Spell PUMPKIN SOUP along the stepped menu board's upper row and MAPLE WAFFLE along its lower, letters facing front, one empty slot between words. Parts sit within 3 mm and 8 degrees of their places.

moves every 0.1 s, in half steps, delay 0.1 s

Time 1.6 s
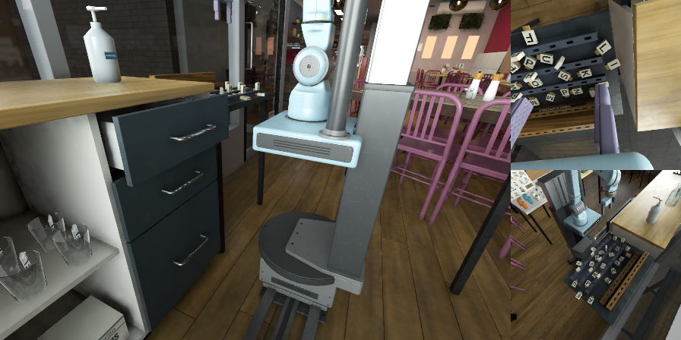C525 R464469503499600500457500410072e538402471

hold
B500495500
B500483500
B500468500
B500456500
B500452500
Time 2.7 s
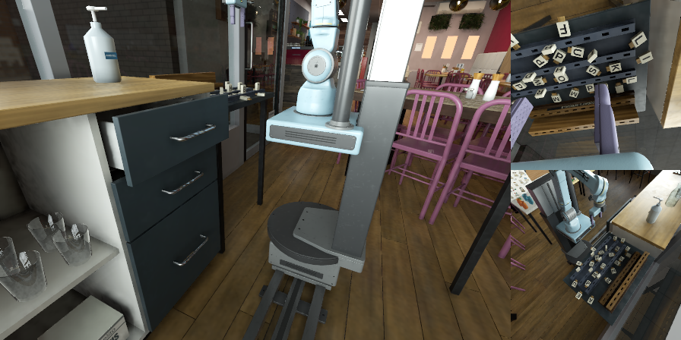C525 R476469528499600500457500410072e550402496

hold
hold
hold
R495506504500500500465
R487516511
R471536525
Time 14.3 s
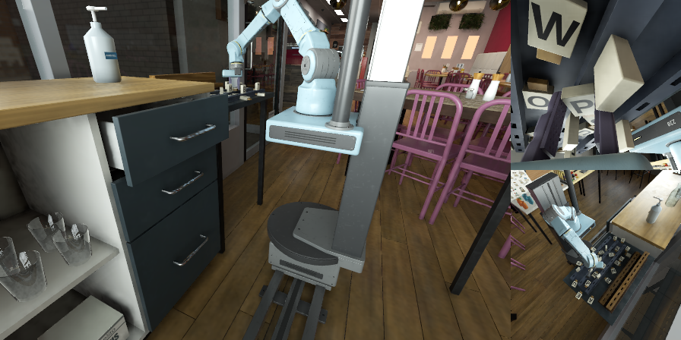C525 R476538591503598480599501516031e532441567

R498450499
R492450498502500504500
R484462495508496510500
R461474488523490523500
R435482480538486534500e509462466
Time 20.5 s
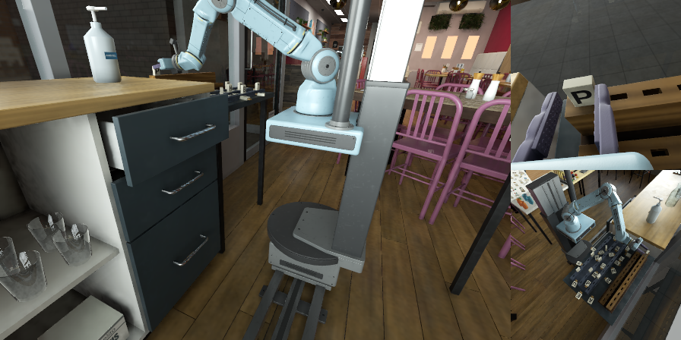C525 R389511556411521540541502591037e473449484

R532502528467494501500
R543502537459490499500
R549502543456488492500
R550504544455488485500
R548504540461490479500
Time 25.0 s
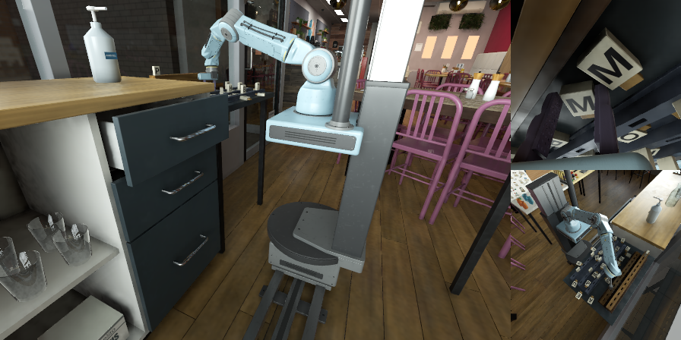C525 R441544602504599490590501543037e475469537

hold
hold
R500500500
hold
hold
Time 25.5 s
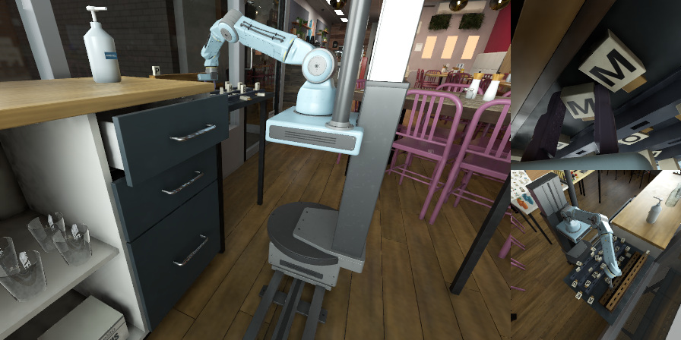C525 R441545602504599490590501543031e475470537

R500494500500500500490
R498486499
R495472497501496505500
R488458493502490513500
R473440484504480528500
R455422473507470546500
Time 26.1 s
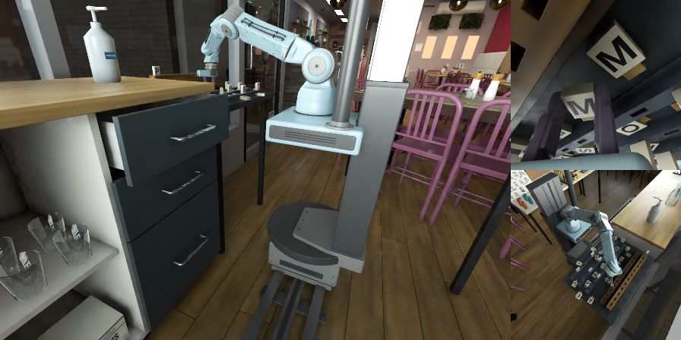C525 R439537600497600491587507549031e477461534

R440406464512466558500
R433398460515470565500
R433402460519476565500
R436410459523482563500
R440438464525490555500
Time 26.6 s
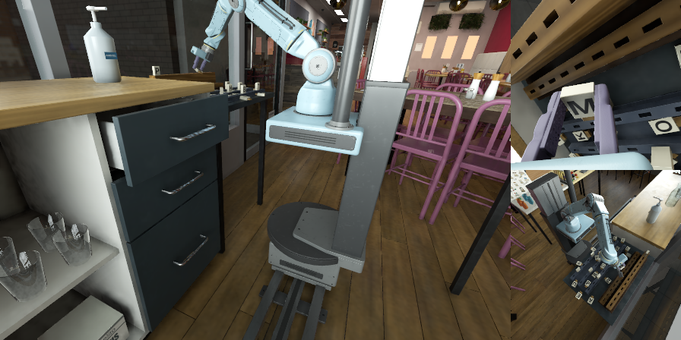C525 R422511590445584498557539572031e488438523

R447464468527496549500
R452480471526498541500e505484473
R459490475529502534500
R462498477529504529500
R464502478530504527500
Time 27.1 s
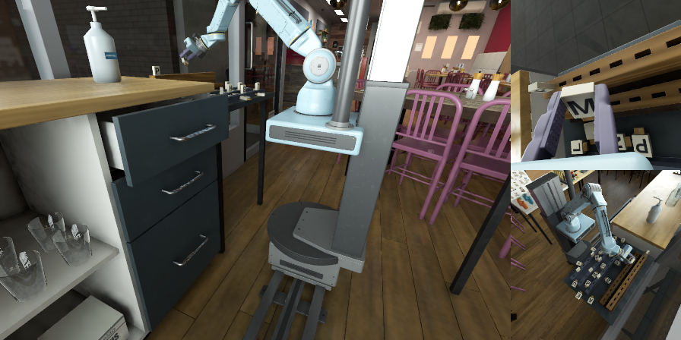C525 R407503582415551516538537585031e489434515

R466504479534506525500e473518467
R465504481535508523500
R466502482534508521500
R466506479539508521500
R466508479544510520500
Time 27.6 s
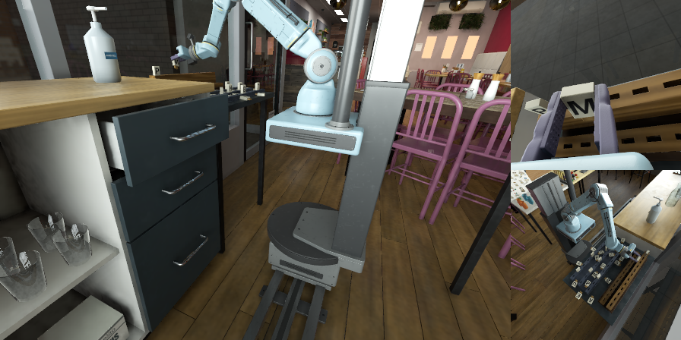C525 R399504577409527532538518591031e479442504

R470510484538510514500
R478510494522506506500
R487510502508502502500
R492510502
R496508502
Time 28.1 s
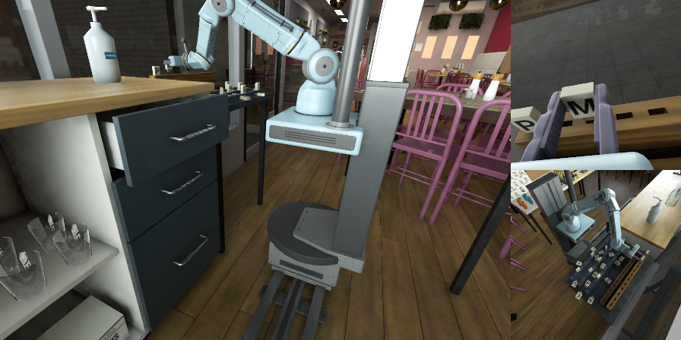C525 R392507574410510542542500591031e471452496

hold
hold
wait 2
R500504500
R500506500
R500510500
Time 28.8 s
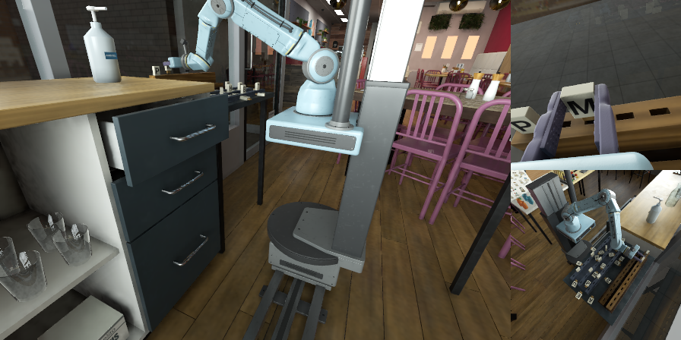C525 R392509574410510542542500591031e471453497

R500510500
R500512500
R500512500
R500514500
R500510500
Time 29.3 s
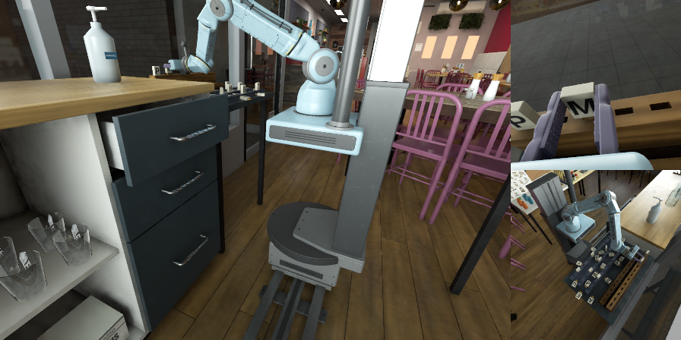C525 R392511574410510542542500591031e470455497

R500506500
R498504499500500500510
R498502499500498500506
hold
R500500500
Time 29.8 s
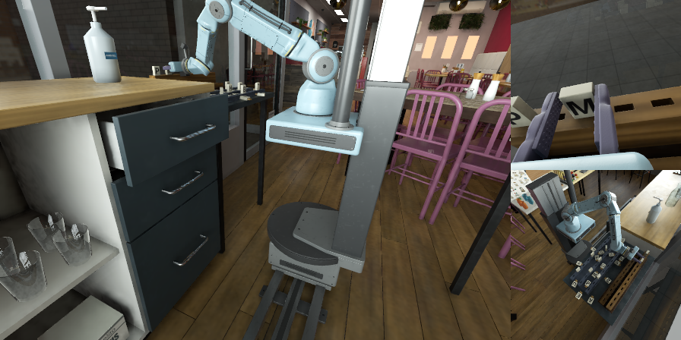C525 R392513574409510541541500591037e469456498

hold
hold
hold
R507498497
R514496497
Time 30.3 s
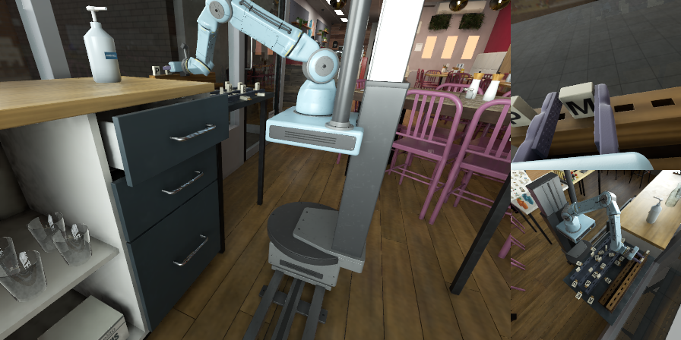C525 R393513574409511541541500591037e470455497

R521492496500502500500
R527492498498504499500
R539498512492510493500
R553502532482518487500
R577506551474526482500
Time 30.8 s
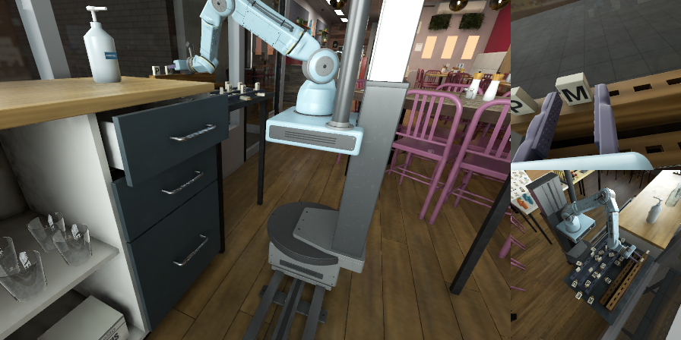C525 R402512577413518547548504588037e473449497

R600506562466534479500
R607508566462538477500
R609508568461538479500
R606508564462536482500
R602506559462534482500
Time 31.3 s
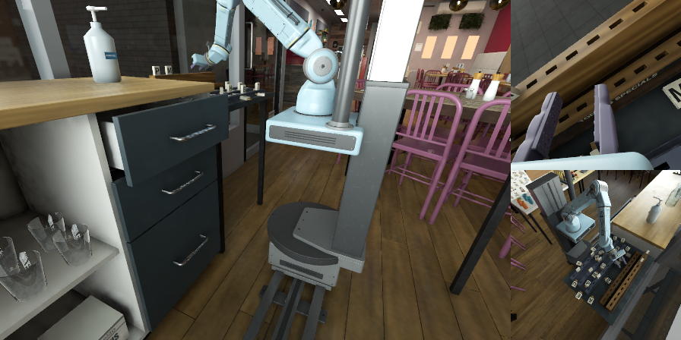C525 R431514595439551560576519562037e487433508

R580506546469526486500
R558504535477518491500
R546504528482514491500
R544504524484514492500
R544506524483514494500
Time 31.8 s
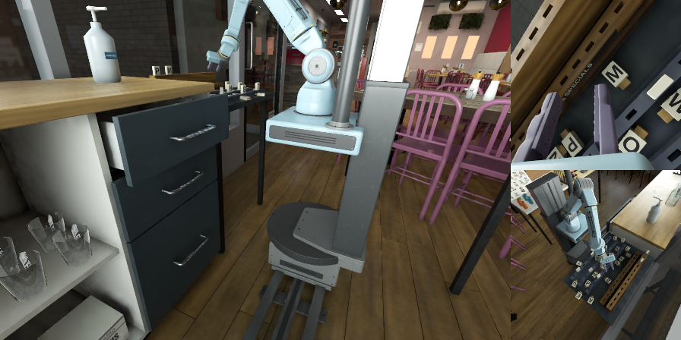C525 R450516605457571556589523539037e503425524

R543508526483514494500
R543510526483514494500
R540512522483512494500e567500568
R540512522484512495500e566504565
R540512522484512495500e555508556
